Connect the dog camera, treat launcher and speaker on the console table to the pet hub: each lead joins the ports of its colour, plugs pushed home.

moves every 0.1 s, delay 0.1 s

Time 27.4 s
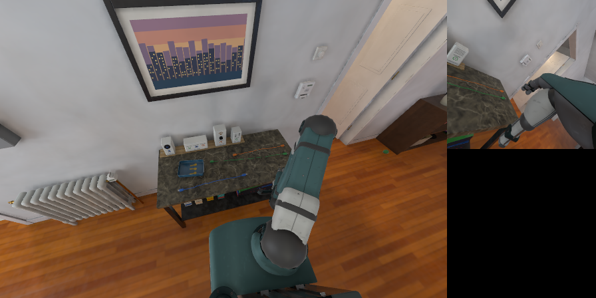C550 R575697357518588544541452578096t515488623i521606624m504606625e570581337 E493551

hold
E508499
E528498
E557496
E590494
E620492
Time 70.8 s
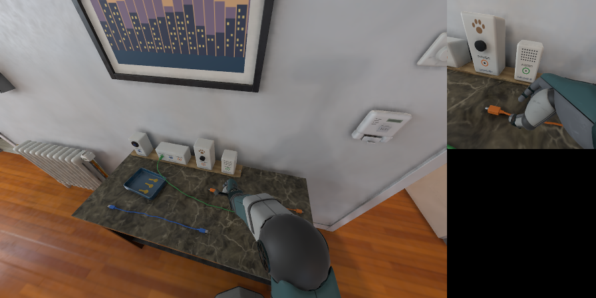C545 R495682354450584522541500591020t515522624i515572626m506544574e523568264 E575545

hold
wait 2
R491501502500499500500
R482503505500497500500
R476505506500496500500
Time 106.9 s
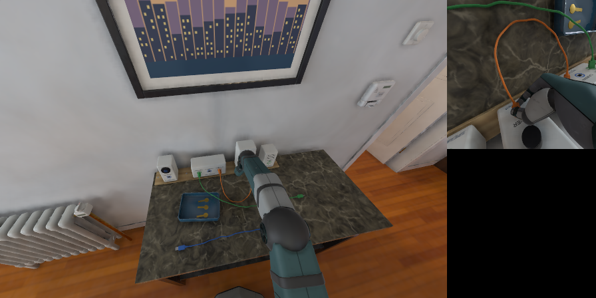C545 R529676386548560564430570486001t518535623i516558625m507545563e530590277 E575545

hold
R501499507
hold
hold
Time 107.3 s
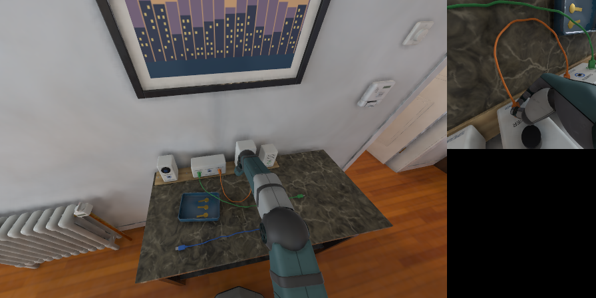C545 R529676386548560564430570486001t519535623i516558625m507545563e530591278 E575545

R501499504
R501499501
R501500499
R501500498
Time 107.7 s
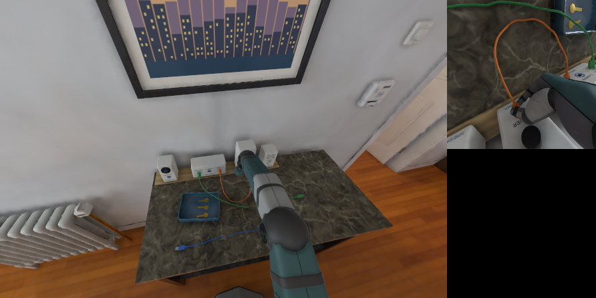C545 R529676386547560565430570486001t518535623i516558625m507545563e530590277 E575545

hold
R500499498
hold
Rt503529486i506471485
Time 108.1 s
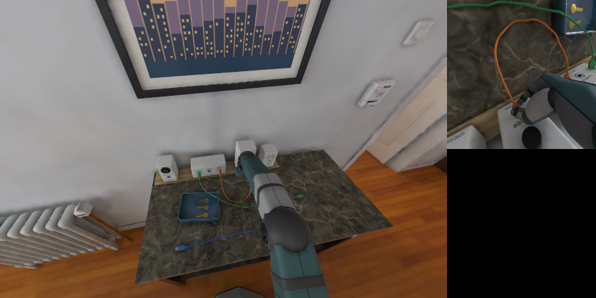C545 R529676385547559565430570487001t517535623i516558625m507545563e530589276 E575545

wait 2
Rt501516494i503484494
Rt499500500i500499500
Rt500498500i500502500
Rt500496500i500504500
Rt500494500i500506500m500500502
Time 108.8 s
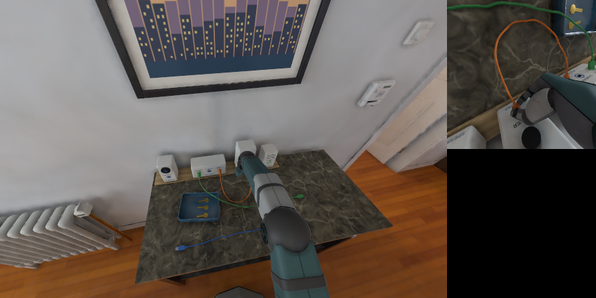C545 R529676385547559565430570487005t517533624i516561625m507545563e530589276 E575545

Rt499493500i500507500m500499507
Rt498496500i499504500m500499505
Rm500499507
R498497496t499496500i499504500m500500502
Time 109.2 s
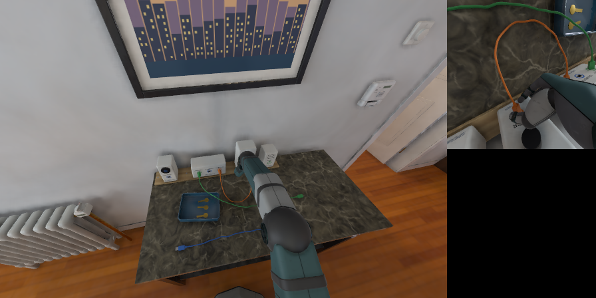C545 R529676385547559565430570487014t515527624i515568625m507543569e530588276 E575545

R493491490500499500500t500496501i500504500m500500502
R490486484501500501500m499500502
R490485482501502502500
R493487483502505503500m500500502
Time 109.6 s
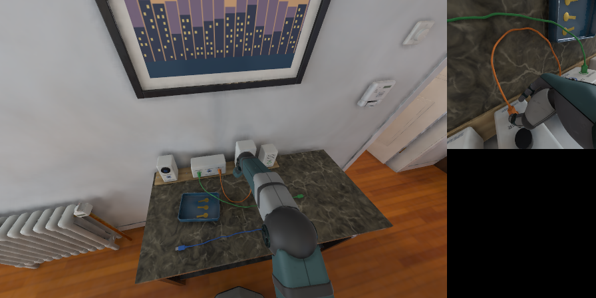C545 R527672380547559566430570487019t515523625i515571625m506543572e529583274 E575545

R497490487503507504500m500500502
R500492488504510506500m500501502
R502492486505512508500
R503492484505514509500
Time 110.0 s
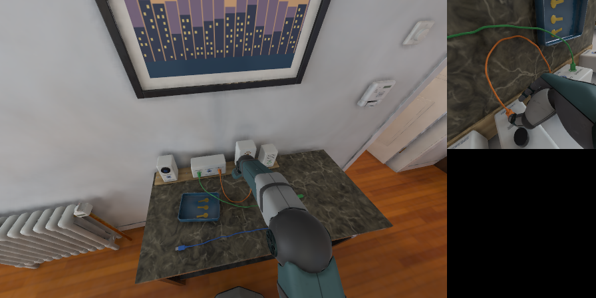C545 R526668374550560563424565499020t515522625i515572625m506543574e529574269 E575545

R503491483506515510500
R503491484506515511500
R503491484506515511500
R503491484506515511500
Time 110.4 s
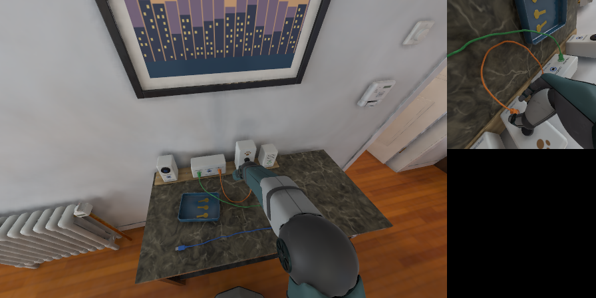C545 R527664367554562556417550524020t515522625i515572625m506544574e530563261 E575545

R503491484505514511500
R503490484505514512500
R503490484506514512500
R504490483506514512500
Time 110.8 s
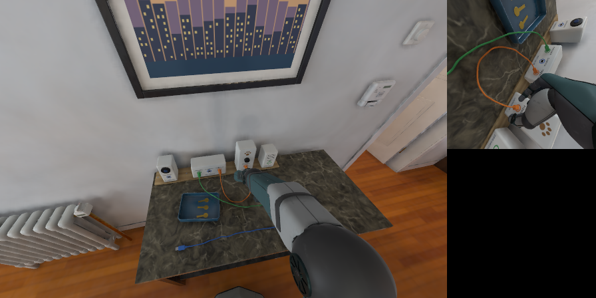C545 R528660360554567550417533545020t515522625i515572625m506544574e532557255 E575545

R504491483506513513500
R504491484506513513500
R504491484506513513500
R505491485505512512500
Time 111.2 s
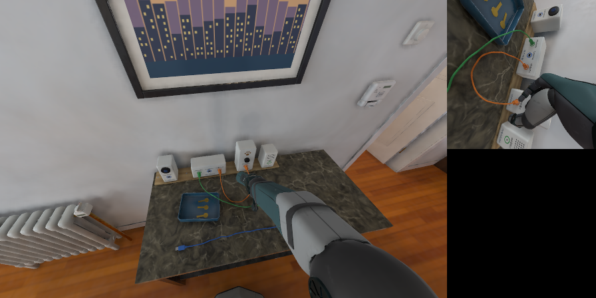C545 R530657354551572547422515561020t515522625i515572625m506544574e533552251 E575545

R504492487505510511500
R503495491504507508500
R501498495
hold
